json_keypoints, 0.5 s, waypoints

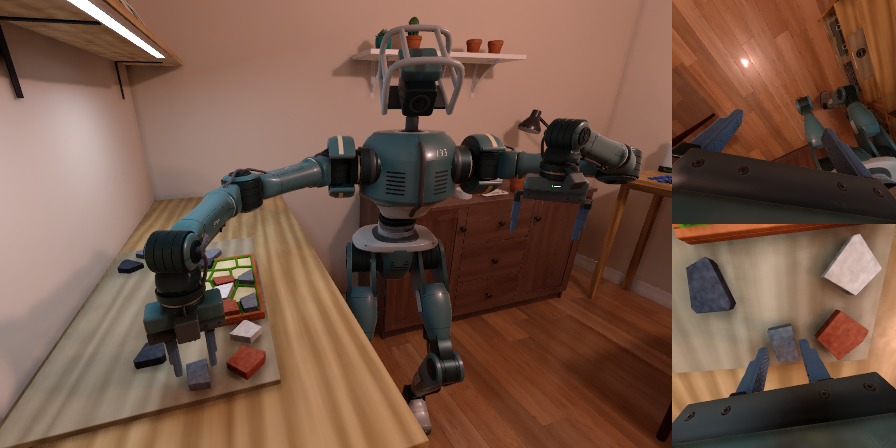R 556 -500 49, -1 -1 -100, -37 93 0, 43. L 357 223 186, -1 0 -100, -50 -87 0, 110. Base. Camera 1005 -291 462, -93 6 -36, 7 100 -1
{"right": {"points": [557.6, -499.1, 169.1, 567.8, -529.5, 49.3, 544.6, -471.1, 48.9]}, "left": {"points": [357.6, 223.0, 305.7, 324.4, 166.5, 186.0, 388.7, 279.4, 185.4]}, "base": [0.0, 0.0, 0.000]}

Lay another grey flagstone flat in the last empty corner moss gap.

{"right": {"points": [559.5, -499.2, 152.4, 565.7, -521.1, 32.2, 548.4, -477.4, 32.6]}, "left": {"points": [358.0, 222.7, 305.7, 324.7, 166.2, 186.0, 389.0, 279.1, 185.4]}, "base": [0.1, -0.1, 0.000]}
